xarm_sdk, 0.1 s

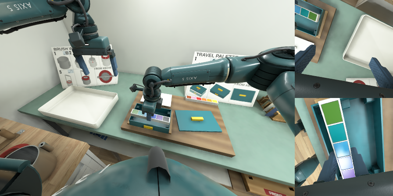R 399 16 97, 1 3 -100, 98 -18 1, 29. L 454 220 287, 0 0 -100, 0 100 0, 110. Base. Camera 112 6 480, 73 6 -68, 8 -100 0
right.set_servo_cartesian([399.3, 15.6, 96.6, 179.7, -1.8, 79.6])
right.set_gripper_position(226)
left.set_servo_cartesian([454.2, 219.6, 287.3, -180.0, 0.0, -180.0])
left.set_gripper_position(850)
base.move(0.0, 0.0, 0.0)

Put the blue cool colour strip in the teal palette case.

right.set_servo_cartesian([399.0, 13.7, 88.6, 179.7, -1.8, 79.6])
right.set_gripper_position(144)
left.set_servo_cartesian([454.2, 219.5, 287.3, -180.0, 0.0, -180.0])
base.move(-0.2, -0.1, 0.0)
